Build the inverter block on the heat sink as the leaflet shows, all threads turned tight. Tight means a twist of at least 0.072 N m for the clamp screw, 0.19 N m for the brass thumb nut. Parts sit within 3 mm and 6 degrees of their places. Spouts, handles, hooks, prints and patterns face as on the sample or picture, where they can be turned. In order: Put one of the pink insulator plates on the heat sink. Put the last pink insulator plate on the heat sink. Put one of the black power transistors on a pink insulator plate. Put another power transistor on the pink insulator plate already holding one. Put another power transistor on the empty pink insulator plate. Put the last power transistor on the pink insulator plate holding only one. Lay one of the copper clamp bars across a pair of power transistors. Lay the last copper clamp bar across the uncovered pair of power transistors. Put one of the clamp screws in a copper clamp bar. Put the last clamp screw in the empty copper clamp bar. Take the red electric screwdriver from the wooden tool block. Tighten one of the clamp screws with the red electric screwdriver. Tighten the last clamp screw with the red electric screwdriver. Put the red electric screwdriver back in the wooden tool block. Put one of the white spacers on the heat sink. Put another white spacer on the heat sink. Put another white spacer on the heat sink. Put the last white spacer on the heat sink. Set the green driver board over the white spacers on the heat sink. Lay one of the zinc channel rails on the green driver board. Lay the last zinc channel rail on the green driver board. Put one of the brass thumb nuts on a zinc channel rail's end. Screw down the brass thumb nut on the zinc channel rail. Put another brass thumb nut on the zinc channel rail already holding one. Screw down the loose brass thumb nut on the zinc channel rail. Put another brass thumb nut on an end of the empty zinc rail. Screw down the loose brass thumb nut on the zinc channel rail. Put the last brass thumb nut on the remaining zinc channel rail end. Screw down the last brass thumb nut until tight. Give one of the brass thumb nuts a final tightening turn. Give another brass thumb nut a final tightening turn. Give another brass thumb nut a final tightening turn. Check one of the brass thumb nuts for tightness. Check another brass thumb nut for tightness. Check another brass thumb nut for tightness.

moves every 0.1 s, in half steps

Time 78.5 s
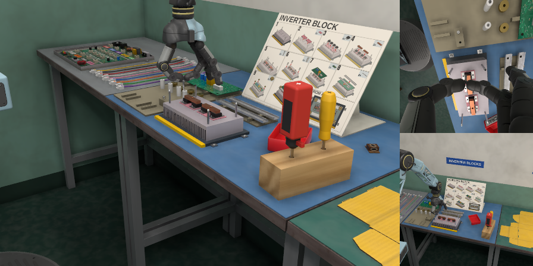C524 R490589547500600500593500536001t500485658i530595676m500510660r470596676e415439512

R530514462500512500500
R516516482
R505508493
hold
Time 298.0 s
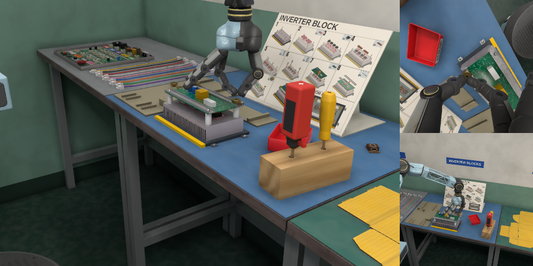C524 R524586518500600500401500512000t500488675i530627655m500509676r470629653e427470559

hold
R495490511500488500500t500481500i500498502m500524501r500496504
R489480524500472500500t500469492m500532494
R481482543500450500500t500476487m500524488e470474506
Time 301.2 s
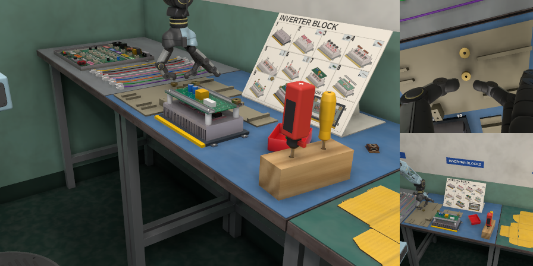C524 R483605608501600501595499531026t500474658i530622659m500524660r470624657e411458561

hold
R502516498
R502532496
R500534498
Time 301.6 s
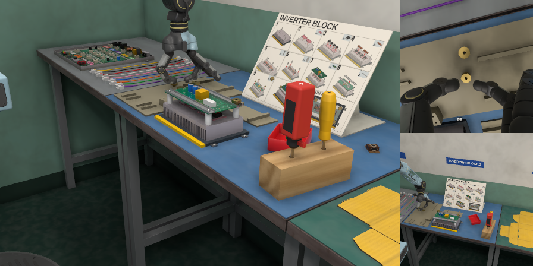C524 R484609608501600501595499531026t500474658i530622659m500524660r470624657e413459561

R498524500
R500516500
R500514498
R500508498
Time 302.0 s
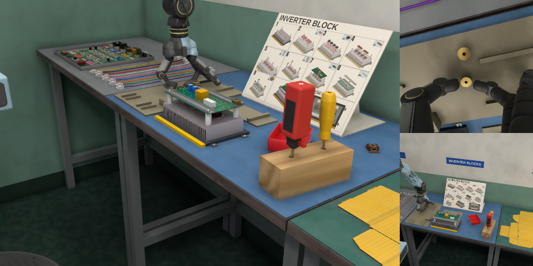C524 R483613608501600501595499531026t500474658i530622659m500524660r470624657e414462562

hold
hold
Rt500503500i500503498m500497500
Rt500505500m500495500
hold
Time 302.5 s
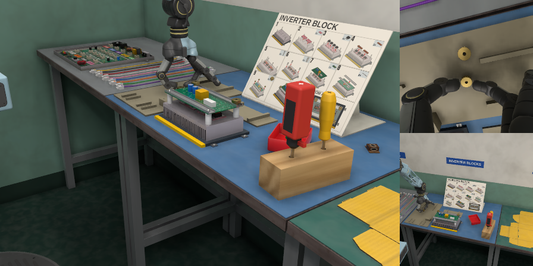C524 R483613608501600501595499531022t500476658i530624658m500521660r470624657e414462562

Rt500504500m500495500
Rt500503500m500495500
Rt500498500m500500501
Rt500500498i500499501m500497498r500499501
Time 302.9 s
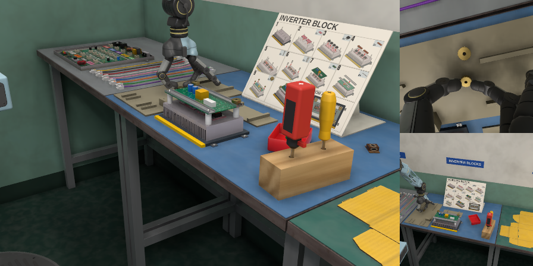C524 R483612608501600501595498531017t500478658i530625657m500518661r470624657e414462562

R500502500t500502498i500494506m500495497r500493506
Rt500505498i500493506m500492496
Ri500492506r500492506
Ri500492506r500492506
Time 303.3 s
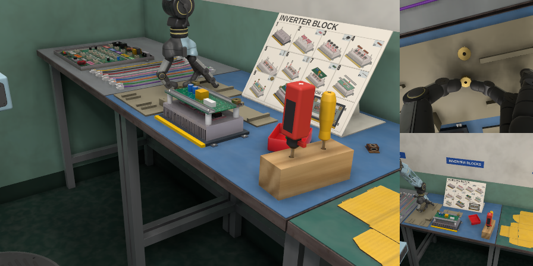C524 R483613608501600501595499531016t500478658i530616664m500518660r470616664e414462562

R500498500i500492506r500492506
R500490500500498500500i500492505r500492505
R500480498i500492505r500492505
R498464486500486500500i500492505r500492505
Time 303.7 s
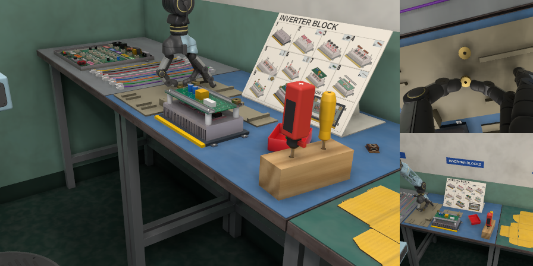C524 R483610607501600501594499533016t500478658i530607670m500517660r470606670e414460562

R498448470500470500500i500492505r500492505
R497430454500452500500i500492504r500492504
R495414442500438500500
R494410434500428502500
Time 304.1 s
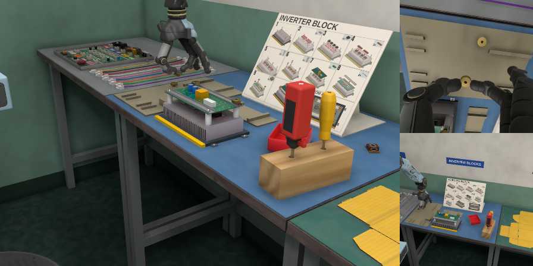C524 R483597599502600501579498561016t500478658i530598675m500517660r470598675e411450549

R494418430500422502500t500506497i500497501r500497501
R493440428498420500500
R493466426498420500500
R493484426498422502500
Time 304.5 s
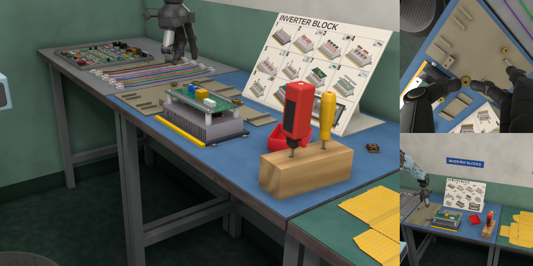C524 R481583581501600501524498597016t500478658i530595676m500518660r470595676e408440531

R495494426498422502500
R493498428500420500500
R491500429500420500500
R493500426498422500500
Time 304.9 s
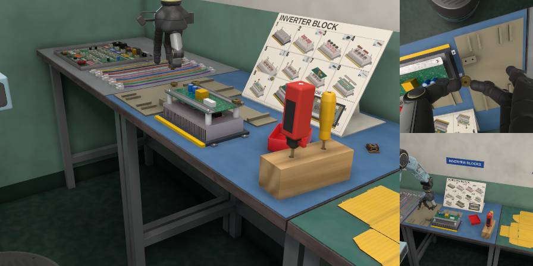C524 R480583566501600501466499594016t500478658i530595676m500518660r470595676e409436518

R495500426498422500500
R494500430498422502500
R494500432500424502500
R495504442500436500500
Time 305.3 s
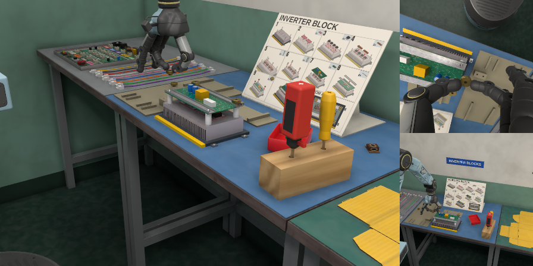C524 R479583551500600501420500561016t500478658i530595676m500518660r470595676e408434506

R495512458500456500500
R497514478498476500500
R499510494498490500500
R500502500
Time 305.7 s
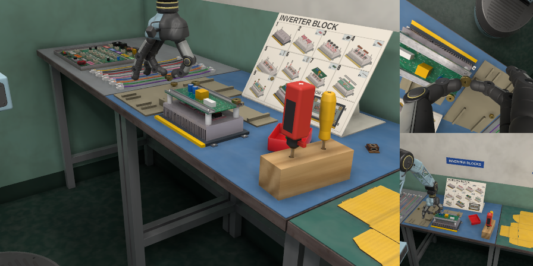C524 R478585547500600500411500547016t500478658i530595676m500518660r470595676e409434503

R500498500
hold
hold
R500514500
R500526500
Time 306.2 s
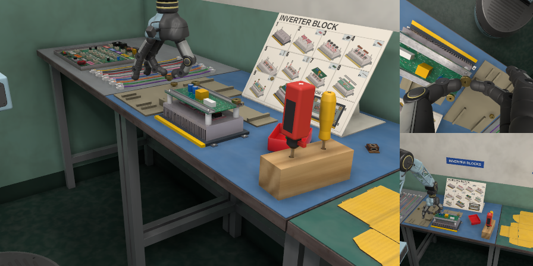C524 R478586547500600500412500547016t500478658i530595676m500518660r470595676e410434503

R500530502
R498526502
R498520502
R500512500
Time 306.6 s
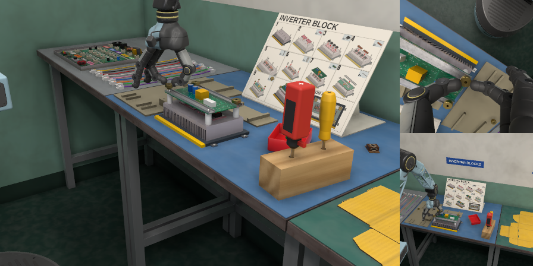C524 R478592547500600500412500547016t500478658i530595676m500518660r470595676e414437504

R500508500
R500508498500502500500m500492497e503502510
R500510498500516500500
R500508498500532500500t500505498
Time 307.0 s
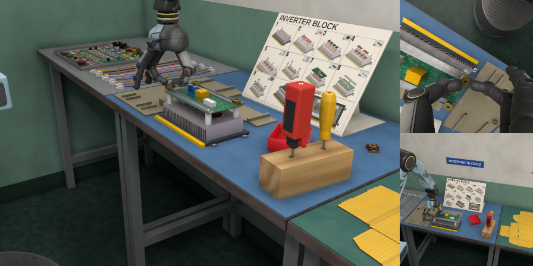C524 R478592547500600500414500551015t500478657i530595676m500517659r470595676e414437506

R500508498500550500500
R498508498500562500500
R498506498500566500500
R498506498500564500500
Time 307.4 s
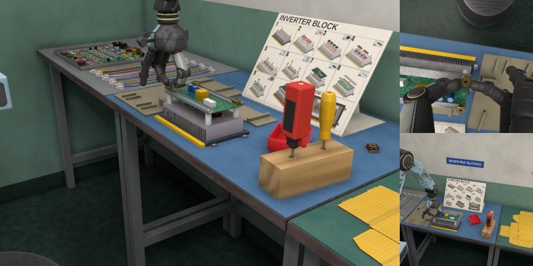C524 R479592547500600500442500581015t500478658i530595676m500517659r470595676e412436510

R498506498500556500500
R496506500500544500500
R496506500500524502500
R494506501498508502500
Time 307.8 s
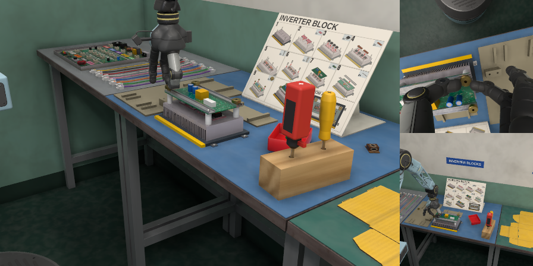C524 R479592547500600500470500595015t500478658i530595676m500517659r470595676e411436513

hold
R494506501500500500500
hold
hold
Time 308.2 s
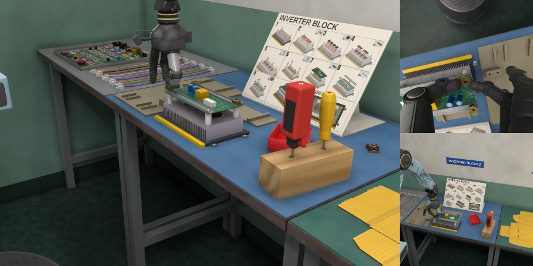C524 R479592547500600500470500595015t500478658i530595676m500517659r470595676e411436513

R496500500
R496496500
R496496500
R496496500
R496496498
Rm500493496
Rt500507497m500492496
hold
Rt500505498m500494497
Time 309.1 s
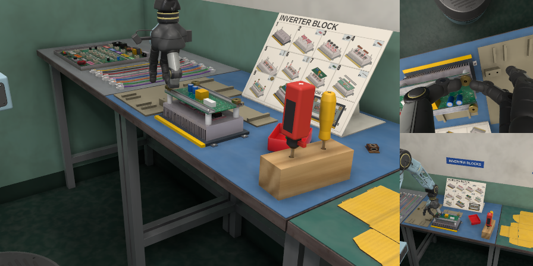C524 R479592547500600500470500595015t500478659i530595676m500517661r470595676e410436513

Rt500502499m500498499
Rt500499500m500500499
Rm500501500
Rt500498500
Rt500498500i500502499m500502500r500502499
Rt500495500i500515492m500506500r500515492
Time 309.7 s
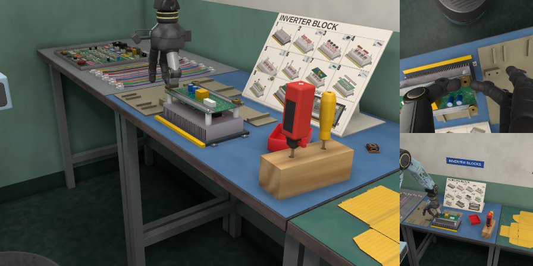C524 R478592547500600500470500595017t500477659i530595676m500517661r470595676e410436513

Rt500497499i500517491r500517491
Ri500516490r500516490
Ri500515489r500515489
R500500502i500512491r500513490
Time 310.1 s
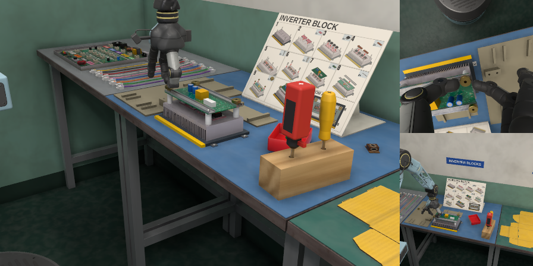C524 R478592547500600500470500595025t500474658i530615664m500523661r470615664e410436513

Ri500509493
hold
R500492498
R500482498i500501499r500501499
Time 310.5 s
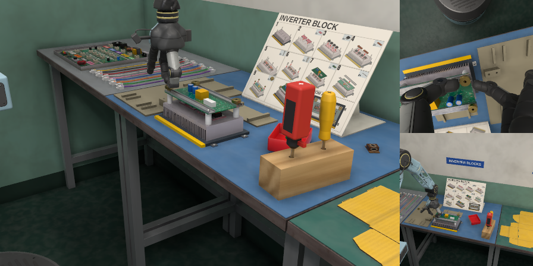C524 R478591547500600500470500595026t500474658i530624658m500523661r470624658e410435513

R500474498
R500474498
R500484498
hold
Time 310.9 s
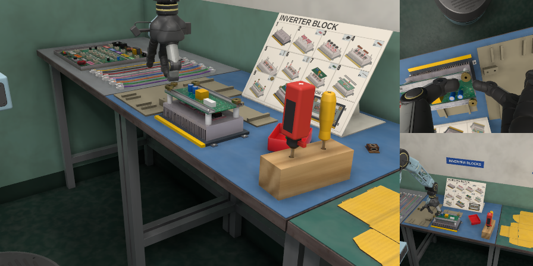C524 R478586546500600500470500596026t500474658i530624657m500523661r470624657e407433511

hold
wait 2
Rt500502503i500502498m500498501r500502498
hold
Rt500502503m500498501
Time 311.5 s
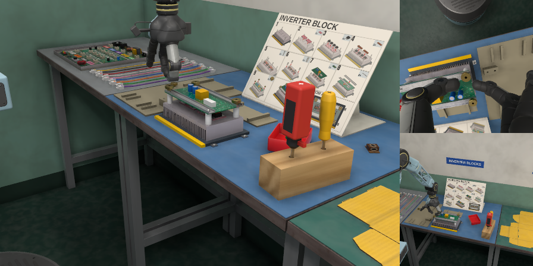C524 R478586546500600500470500595023t500475660i530626656m500522661r470626656e407434511

Rt500502503m500498501
Rt500502503m500498501r500500501
Rt500502503m500498501
Rt500502503m500498501
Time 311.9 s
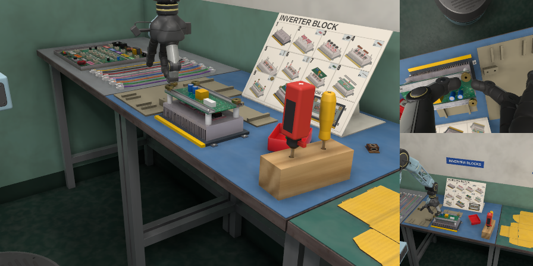C524 R478587546500600500470500595019t500477664i530626655m500519663r470626656e407434511

Rt500502503m500498501r500502498
Rt500502503m500498501r500502498
Rt500503502m500498501
Rt500504501m500498501r500502498
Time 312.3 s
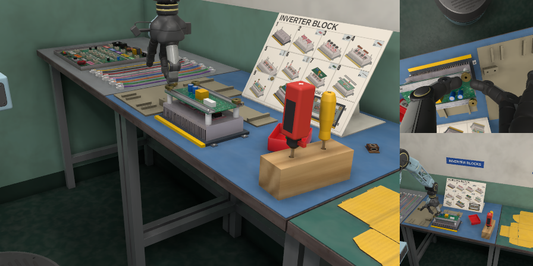C524 R478587546500600500470500595015t500479667i530626655m500517664r470626655e407434511

Rt500505500m500498501r500502498
R500498500500498500500t500505500m500498501
R502498500500484500500t500505500m500498501r500502498
R502500500500468500500t500506500m500498501
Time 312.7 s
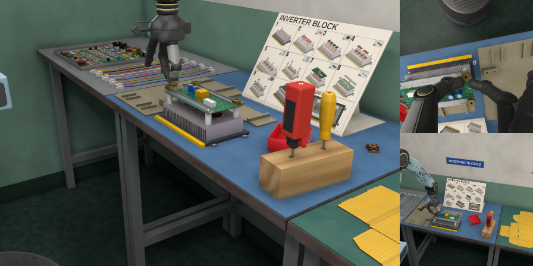C524 R478586547500600500463500593007t500485667i530626655m500515665r470628654e407434511

R502502500500454500500t500506499m500498501
R500500500500442500500t500506499m500498501
R500498500500428500500t500506499m500498501
R500500498500418500500t500506499m500498501
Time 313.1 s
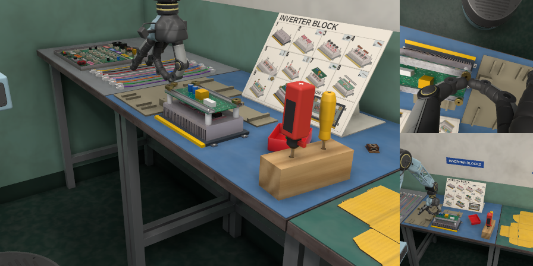C524 R478586546500600500424501565000t500491667i530626655m500513667r470629653e408434507

R502500498502414500500t500505499m500498501
R500500498502412502500t500504499
R500500500500412500500
R500500502500414500500t500503499m500498500
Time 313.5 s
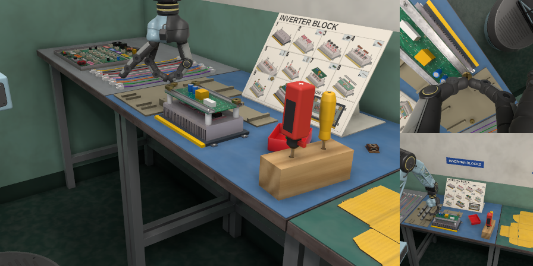C524 R479586546500600500400500505000t500493667i530626655m500514668r470629653e411435500

R498500502500424500500t500503500m500498501
R500500498500436500500t500502500
R500502498500448500500t500501501
R500506500502460500500t500501501m500498500
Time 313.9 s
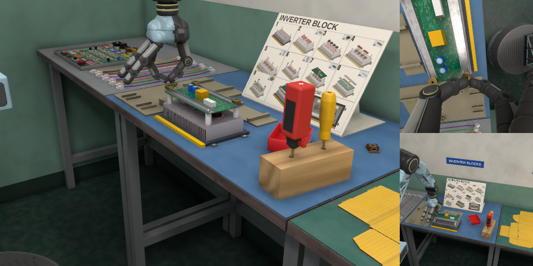C524 R478587546500600500408500461000t500494669i530626655m500514670r470629653e414436495

R500510500502478500500t500500502m500498501e516510480
R500512500500496500500t500499503e516510484
R500510500500516500500t500498503
R500510500500534500500m500498501
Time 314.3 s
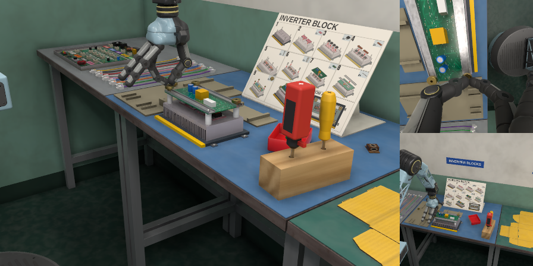C524 R479588546501600500408501462000t500495670i530626655m500515672r470629653e416437493

R500510500500554502500
R498510500500570502500t500495503
R498510500498584500500t500494504m500498501
R498510500498594500500t500493504
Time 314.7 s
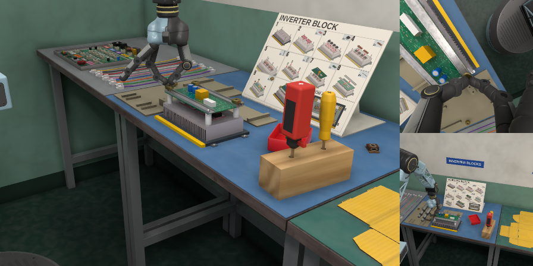C524 R479588546501600500401501514000t500494671i530626655m500515674r470629653e413436498

R498510500500598502500t500492504
R498512500500598502500t500492504m500498500
R500512500500598500500t500492504m500498500
R500512502498598500500
